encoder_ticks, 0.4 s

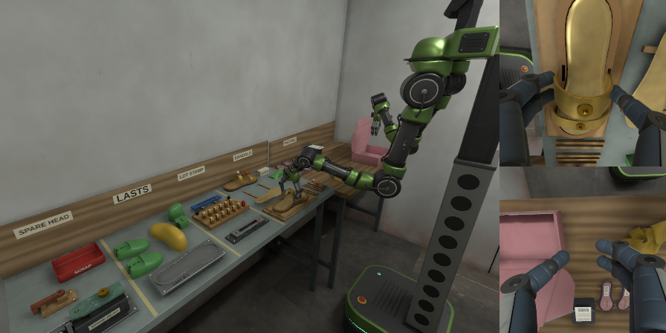R joints 28 15 124 -35 -110 -143, 429 -476 1072, 0 0 -100, -7 100 0, 32, tips 0 -25 145, 12 24 147, -12 24 147. L joints 21 1 107 15 -67 159, 522 361 892, 5 0 -100, 100 2 5, 63, tips 0 40 145, 12 -40 147, -12 -40 146. Torso joints 674. Base. Camera -136 1294 1504, 66 -65 -37, -71 -71 -2
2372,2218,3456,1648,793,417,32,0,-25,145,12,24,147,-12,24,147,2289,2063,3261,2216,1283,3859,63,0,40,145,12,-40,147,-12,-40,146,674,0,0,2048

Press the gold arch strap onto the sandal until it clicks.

2372,2218,3456,1648,793,417,32,0,-25,145,12,24,146,-12,24,147,2291,2073,3237,2223,1293,3848,48,0,13,140,12,-15,142,-12,-16,142,674,0,0,2048
